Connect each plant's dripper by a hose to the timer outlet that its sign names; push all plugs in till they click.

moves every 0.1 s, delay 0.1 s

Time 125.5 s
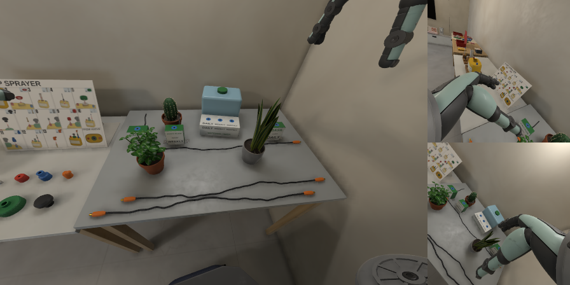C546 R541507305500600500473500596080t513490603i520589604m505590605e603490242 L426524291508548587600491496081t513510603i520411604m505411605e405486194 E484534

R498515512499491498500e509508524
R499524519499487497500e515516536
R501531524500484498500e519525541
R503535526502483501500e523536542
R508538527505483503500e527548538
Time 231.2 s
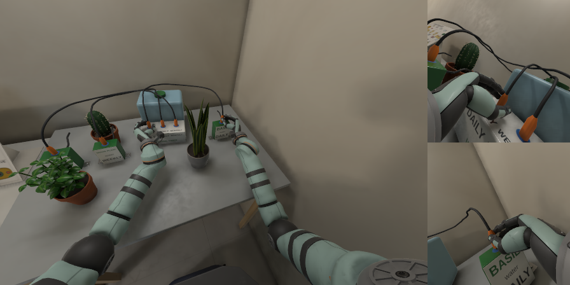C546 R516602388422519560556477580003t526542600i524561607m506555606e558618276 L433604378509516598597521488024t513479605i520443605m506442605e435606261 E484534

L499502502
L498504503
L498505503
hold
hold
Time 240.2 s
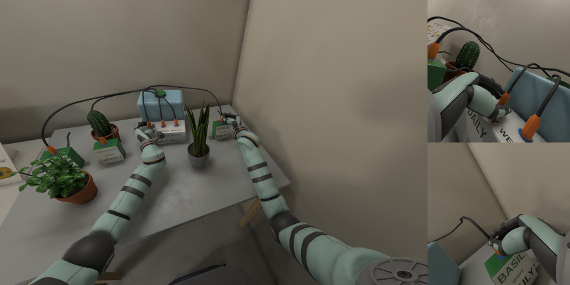C546 R516597389422522559559493581002t520536602i523551607m506552605e561616280 L433605378509516598597521488022t513478605i520444605m506443605e435606262 E484534

hold
R497515500
R496515499 Li500501500
R495515500
R495515500
R495515500 Li500501500
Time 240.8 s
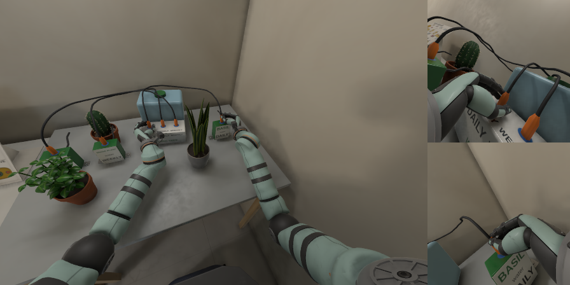C546 R515598388422522559559493580002t520537602i524551607m506553606e560616279 L432605378509516598597521488022t513478605i520443605m506443605e435606262 E484534

hold
hold
R495516502
R494516503
R494516503
R495516504
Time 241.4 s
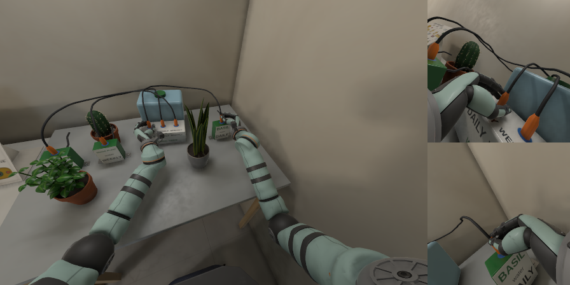C546 R515598388422522559559493580002t520538602i524552607m506553606e559616280 L432605378509516598597521488023t513478605i520443606m506443605e435606262 E484534

R496516504
R497516503 Li499502500
hold
R496516502
hold
hold
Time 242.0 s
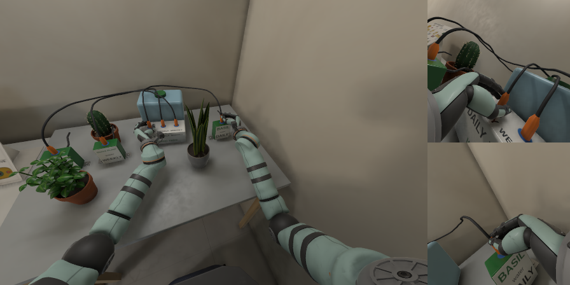C546 R515598389422522559559493580002t520538602i524552607m506553606e560616280 L432605378509516598597521488022t513478605i520444606m506443605e435606262 E484534

R498509501498500499500 Li500501499
R499503500500500499500t500534476i491473487m498476487
R499502500500500500500t498525485i493479490m498482491
R499502499t495503498i496495497m499495497
R500503498498500500500t494486502i499506499m501505500
R502503498497499499500t494483502i500507498m503506500
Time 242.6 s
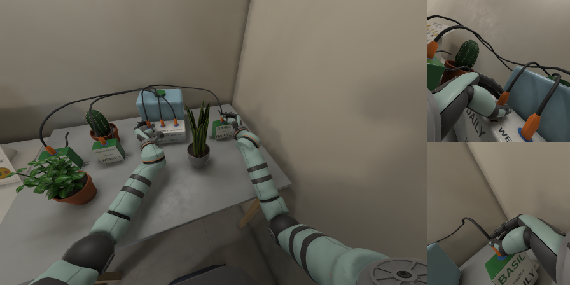C546 R516596387423521560559491580002t518537602i521551607m502552605e560617277 L433605377509516598597521488022t513478605i520444605m506443605e435605260 E484534

R504502499496499499500t493483502i499507499m502506501 Li501501500
R504499499i499504499m501503500
R502498498499500500500t499497500i499501500
Rt501501500i500499500m500499500
Rt501502500
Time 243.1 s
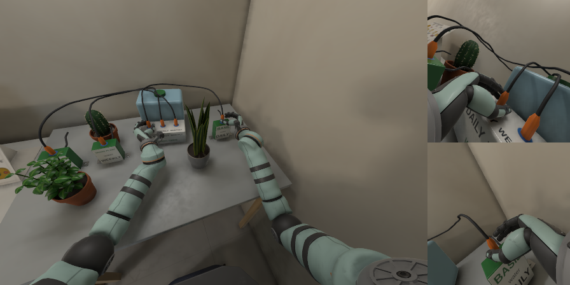C546 R518597386422525558559494581027t511518604i520559605m506558605e562616277 L433605377509516598597521488022t513478605i521444605m506443605e436606259 E484534

Rt501502500 Li499500500
R499500499
R497498501
R495495503
R494495504
R495496503
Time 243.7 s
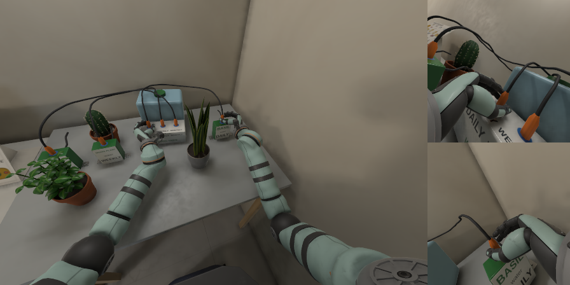C546 R516597387422525558559494581024t513521604i520557605m506557605e561616278 L433605377509516598597521488023t513478605i520443605m506443605e436606259 E484534

R498497501
hold
R500499499
Rt500503500i500499500m500497500
Rt500505500i500496500m500495500
Rm500495500
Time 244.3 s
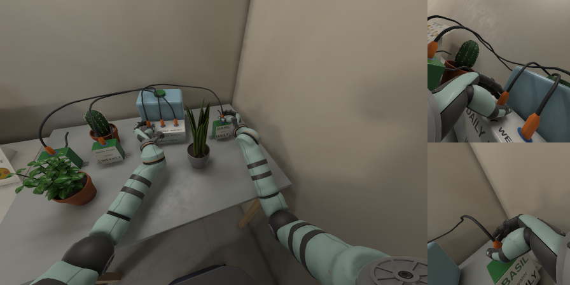C546 R515596388422525558559494581023t513521604i520557605m506557605e560615280 L433605377509516598597521488023t513478605i520443605m506443605e436606259 E484534

Rt500504500i500496500m500494500
Rt500504500i500496500m500494500
Rt500504500i500496500m500494500 Li500501500
Rt500502500i500496500m500499499
Rt500499500i500496500
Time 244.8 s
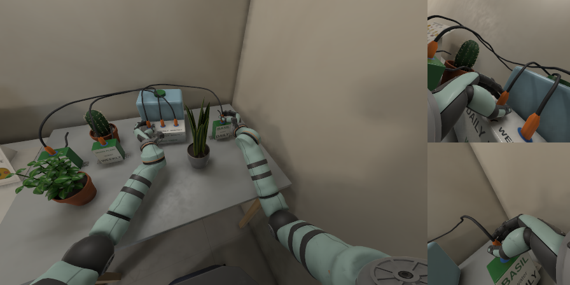C546 R515596388422525558559494581011t513527605i520551605m506550606e560615280 L433605377509516598597521488023t513478605i520443605m506443605e436606259 E484534

Ri500496500
Ri500496500
Ri500496500
Ri500495500
Rt500504499i500500499
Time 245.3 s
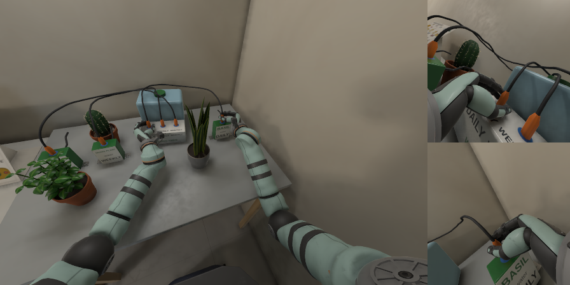C546 R515596388422525558559494581010t513526605i520546605m506550605e560615280 L433606377509516598597521488022t513478605i520443605m506443605e436606259 E484534

Rt500509498i499498499m499496499
Rt500507498i499499499m500497499
hold
R501499498t500506498i499498499m500497499
Rt500507498i499497499
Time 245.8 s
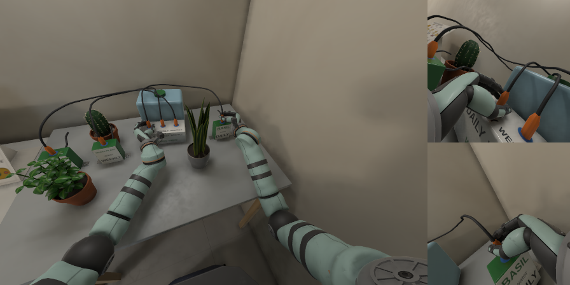C546 R515596388422525558559494581007t513528604i520545605m506550605e560615280 L433606377509516598597521488022t513478605i520443605m506443605e436606259 E484534

Rm499496498
Rt500508498 Li500502500
Ri500497499
Rt500509497i500496498m500495498
Li500501500
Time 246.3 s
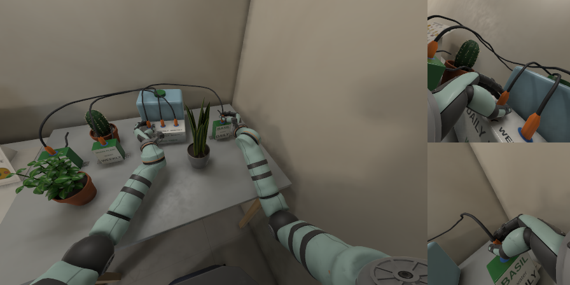C546 R515596388422525558559494581005t514529604i519545605m505550605e560615279 L433606377509516598597521488022t513478605i520444606m506443605e436606259 E484534

Ri499497499
R500500499t500508498
Rt500507498
Rt499502499i500502500m500499499 Li500501499
Rt499495500i501509500m500505500
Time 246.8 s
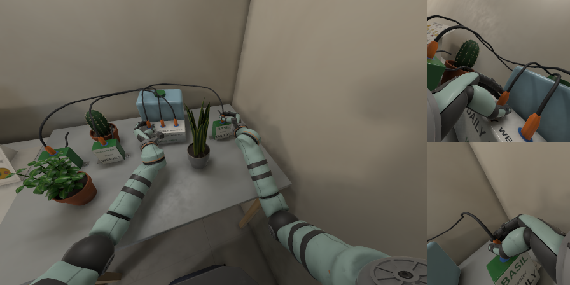C546 R515596388422525558559494581004t514530604i520545605m506550605e560615280 L433606377509516598597521488022t513478605i520444606m506443605e436606260 E484534

Rt498491500i501512500m500508500
Rt498491501i500511500m500507500 L500498499
hold
Rt500498500
hold
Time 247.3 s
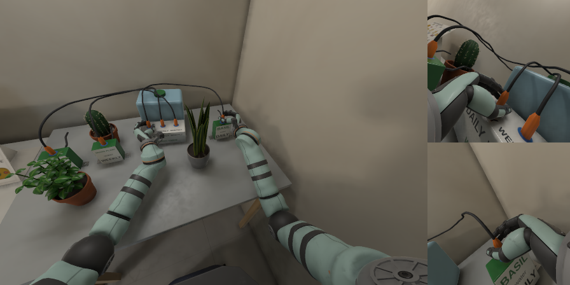C546 R515596388422525558559494581023t513521604i520557605m506558605e560615279 L433606377509517598597521488022t513478605i520443605m506443605e436606259 E484534

hold
R503500496i500499500
R505501494
R505501495
R504500496
R502500497 Li499501500
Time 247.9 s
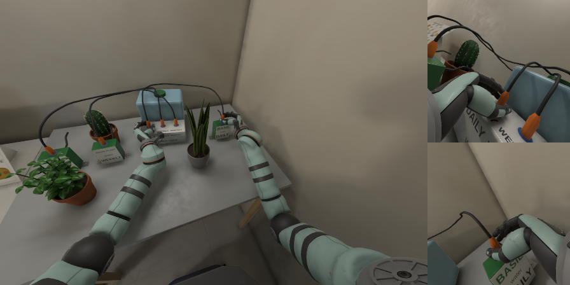C546 R517597387422525558559494581024t513521604i520557605m506558605e561616278 L433606377509516598597521488022t513478605i520444605m506443605e436606259 E484534

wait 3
Li500501500
hold
R500497499e503498503
hold
hold
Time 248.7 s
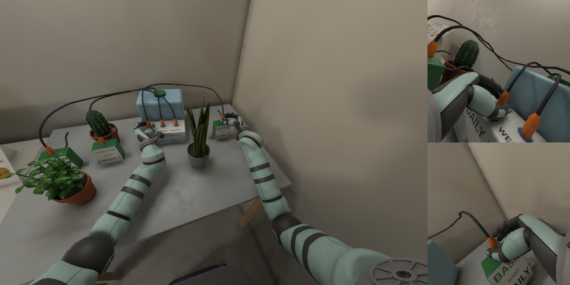C546 R518598386422525558559494581024t513521604i520557605m506558605e563616277 L433606377509516598597521488022t513478605i520443605m506443605e436606259 E484534

R498495500
R497493502 Li501501500
R498494503
R498494502
Li500501500
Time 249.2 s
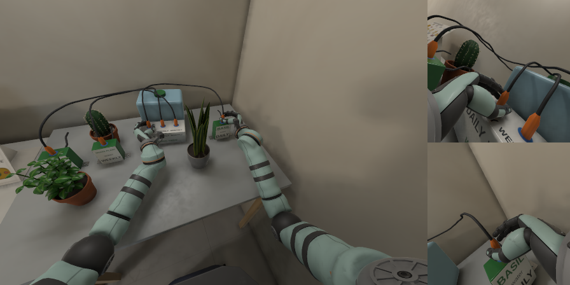C546 R517596387422525558559494581024t513521604i520557605m506558605e562615279 L433606377509517598597521488022t513478605i520443605m506443605e436606259 E484534

hold
R500498499t500502500i500499500m500498500
Rt500504500i500496500m500495500 Li499501500
hold
Rt500503500i500496500m500495500
Rt500503500i500496500m500495500
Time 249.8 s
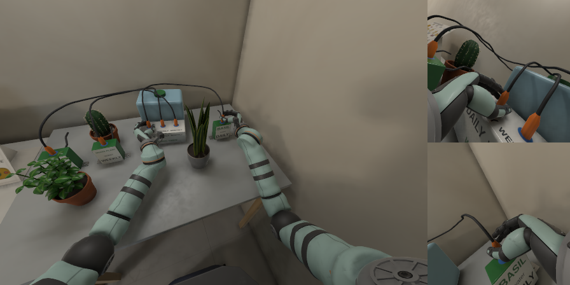C546 R517595388422525558559494581017t513524604i520554605m506554605e562615279 L433606377509517598597521488022t513478605i520443606m506443605e436606259 E484534

Ri500496500m500495500
Rt500503500i500496500m500497500 Li500501499
Rt500499500i500496500m500500499
Ri500496500m500501499
Ri500496500
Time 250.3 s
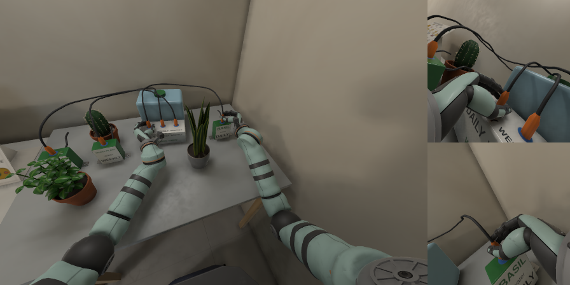C546 R517595388422525558559494581011t513526604i520549605m506551606e562615279 L433606377509517598597521488022t513478605i520444605m506443605e436606259 E484534

Ri500495500
Ri500495500
Rt500502500i499499499
Rt500507499i499498499m499497500
Rt500506499m499498500
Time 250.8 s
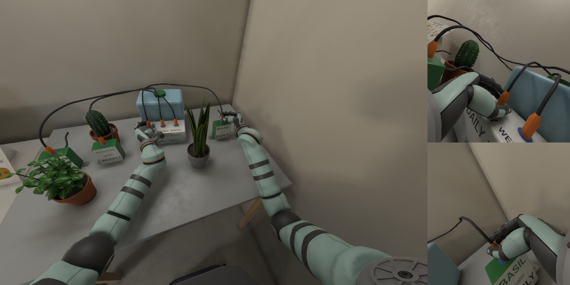C546 R517595388422525558559494581011t513524604i521545606m506552605e562615280 L433606377509517598597521488022t513478605i520443605m506443605e436606259 E484534

R500499499
R500500498t500505499i499496499m500498500 Li500501500
Rt500506498m500498499
Rt500507498i499495498m500497499
Rt500508498i499494498m500496499
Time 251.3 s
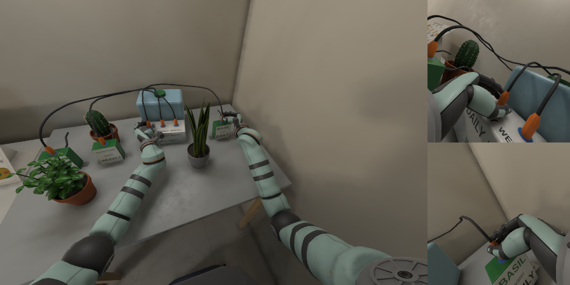C546 R516596388422525558559494581009t514527604i520546606m505550605e562615279 L433606377509516598597521488022t513478605i520443605m506443605e436606260 E484534

Rt500509498m500496499
Rt500510497i498493497m500496498
Rm500496498
Rt500512496i498492497m500495497 Li500501500
Rt501519493i497489496m499492496
R501500499t501521492i496488495m499490496
R501501498t501521492i496488495
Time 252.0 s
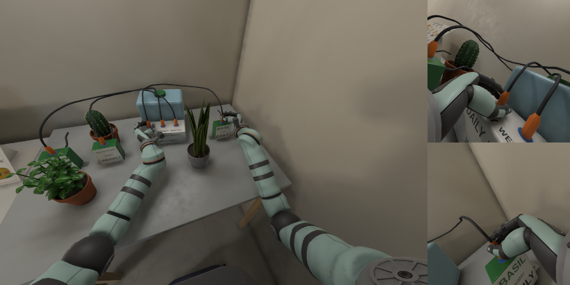C546 R516596388422525558559494581007t514527604i521546606m506549605e562615279 L433606377509516598597521488022t513478605i520443605m506443605e436606260 E484534

R501502498
R501503499t501521492i498487495
R501503499m499490495
R501503499
hold
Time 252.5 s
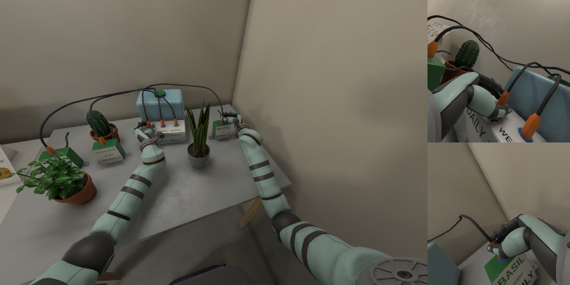C546 R517596388422524558559494581006t515529604i521546606m505549605e562615279 L433606377509516598597521488022t513478605i520443605m506443605e436606260 E484534

hold
hold
R500504499t502532483i494480491m500484491
R500506499t504541473i492475486m499479487
R500508499i492474486
R499510499t504540473m500479487
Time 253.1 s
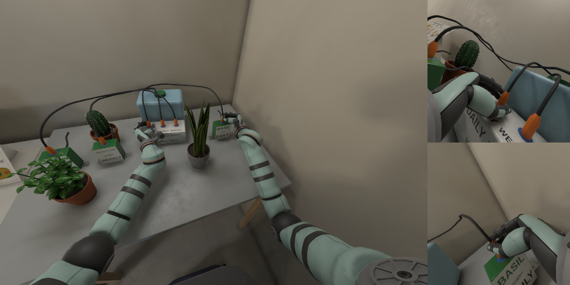C546 R517596388422524558559494581005t516530604i521546606m503549605e562616279 L433606377509516598597521488022t513478605i520443605m506443605e436606260 E484534

R499511499t504541472m499478486
R499512500i491473485
R499513500
R499511499
hold
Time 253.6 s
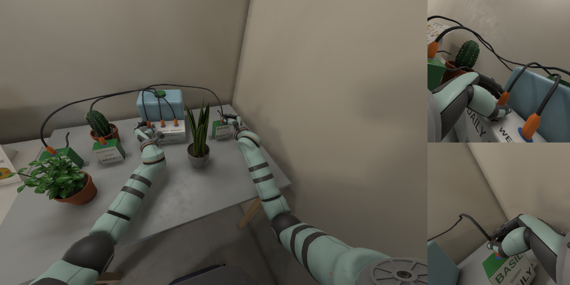C546 R517598388422523558559493581004t518531604i522547607m505549605e562616279 L433606378509516598597521488022t513478605i520443605m506443605e435606261 E484534

R498511500 Li500501500
hold
hold
hold
R499506500499500499500
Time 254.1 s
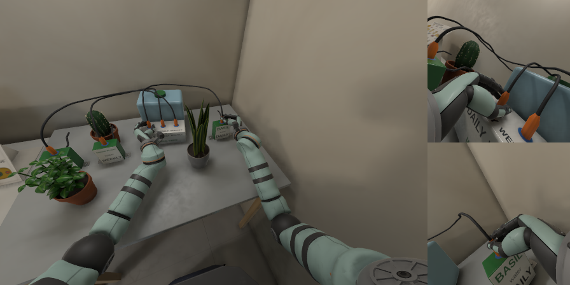C546 R517598388422523558559493581004t518531604i522547607m505549605e561616279 L433606378509516598597521488023t513478605i520443606m506443605e435606261 E484534

R499502500t502539474i491475487m498477486
R499501499499500500500t500531483i493480491m499483491
R499500499500500500500t497509496i498497498m500497497
R500500499t495493500i499509499m500506499
Rt495491501i500511499m500507500
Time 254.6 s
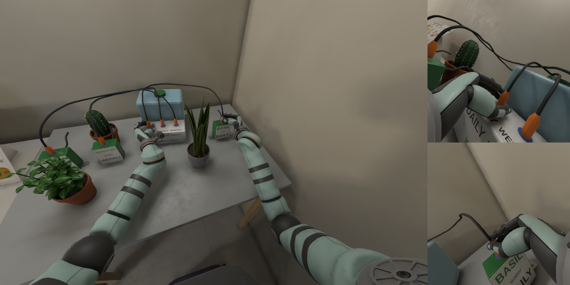C546 R517597387422522559559492581006t517530604i522548607m505551605e562616277 L433605377509517598597521488022t513478605i520443606m506443605e436605260 E484534

Rt495490500i500510498m500507500
Rt497493500i499505499m500504500
R500498498t499498500i499501500m500501500
Rt501501501i499499501
hold
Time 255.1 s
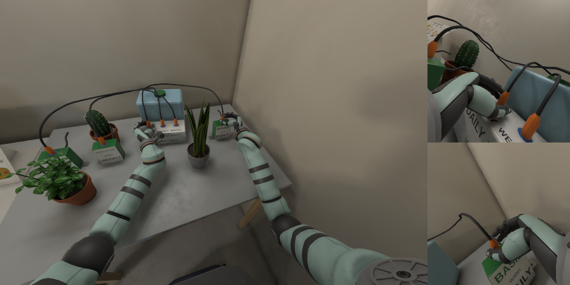C546 R517598386422523559559493581024t512521604i521558605m505557605e562616277 L433605377509516598597521488022t513478605i520444606m506443605e436606259 E484534

Rt501500500i499500500m500501500
R505498495t500493500i500506500m500506501 L500498493t500505500i500494499m500494500
R512497489t500491500i500509500m500508501 L499497483499500500500t500509500i500489499m500491500
R515494486499500498500i500507500m500507500 L500491480496499503500i500489499
R514490485497500496500 L503483482492497507500i500495500
R512488486497500496500e515498499 L506478487489496509500
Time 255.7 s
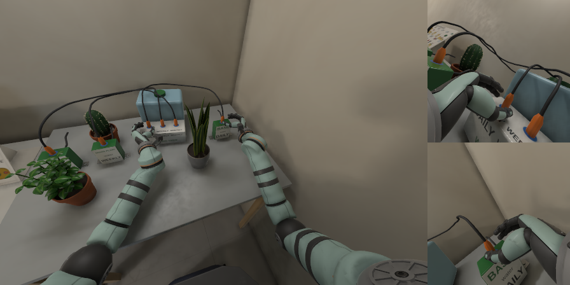C546 R521597383423524558559493581037t513514605i520565606m505564606e566617274 L433604372508520598597522487037t513485605i520435605m506436605e435609255 E484534

R508487487497500496500 L508475492488496510500i500501501
R505485488497500496500 L508472495489496511500e506493510
R504484489497500496500 L508471495489497511500i500501500e500490514
R504482487497500496500 L506469492488497511500e494488514
R505480484496500495500 L504467487487498510500e490486514
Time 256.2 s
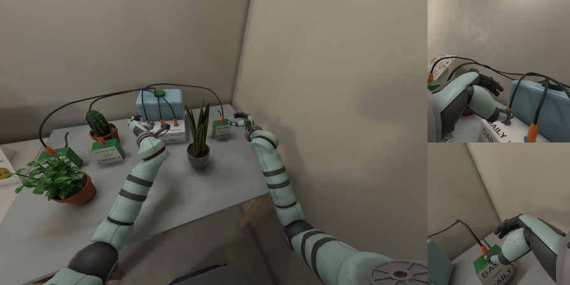C546 R526590376425534557558493581040t513513605i520565606m505566605e571617274 L436591367496541591592538487041t513487605i520434605m506434605e438608257 E484534

R506478480495499494500 L500466480488500506500e485489510
R508476475495499493500 L495466471490502500500e481493505
R509476475495500492500 L492468468493502493500e483495502
R507478477495500493500 L491472470497501487500e491496502
R505482482495500494500 L493477476499500485500e498497503
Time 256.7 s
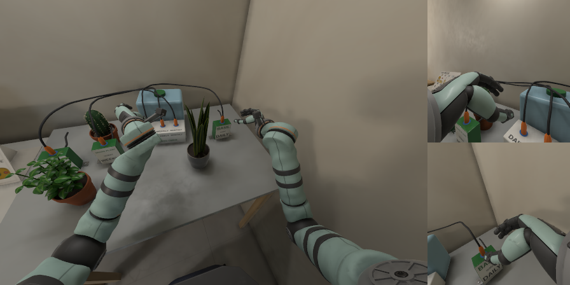C546 R530579365430547553557493582040t513513605i520565606m505566605e573614277 L436574355494558581589540478040t513487605i520435605m506434605e430603261 E484534

R504485486496500495500 L495482482499499485500e503496505
R503489490497500495500 L497487487498499489500e505495505
R502492494497500496500 L498491492497499494500e504495506
R501495496498500497500 L499494496498499497500e503496505
Le501498502
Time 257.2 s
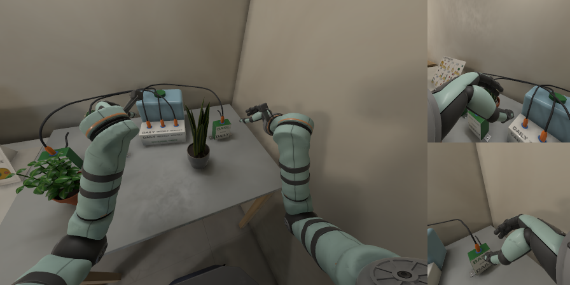C546 R533573358435558549557494582040t513513605i520565606m505566605e572612283 L434566346507561579596518478040t513487605i520435605m506434605e431601264 E484534

R499498499
hold
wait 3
L500497497
L500496496
L500497497
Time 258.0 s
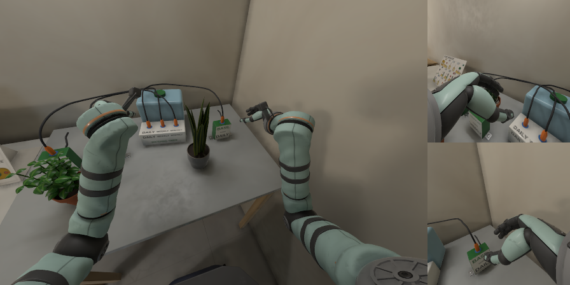C546 R533573358436559549557493582040t513513605i520565606m505566605e572611283 L434565345507561579596517478040t513487605i520435605m506434605e432601264 E484534

hold
hold
hold
hold
hold
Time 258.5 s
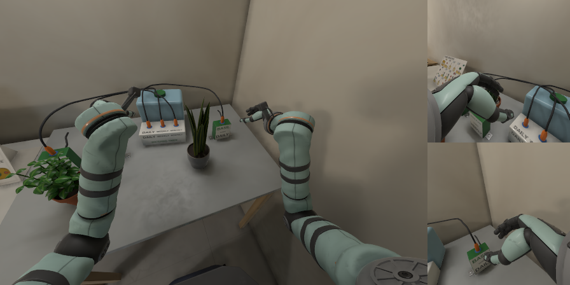C546 R533573358436559549557493582040t513513605i520565606m505566605e572611283 L434565345507561579596517478040t513487605i520435605m506434605e432601264 E484534

hold
hold
hold
hold
hold
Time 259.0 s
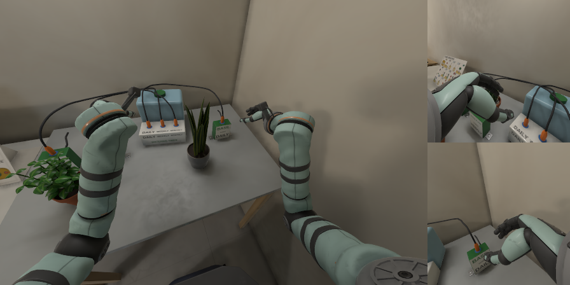C546 R533573358436559549557493582040t513513605i520565606m505566605e572611283 L434565345507561579596517478040t513487605i520435605m506434605e432601264 E484534

done
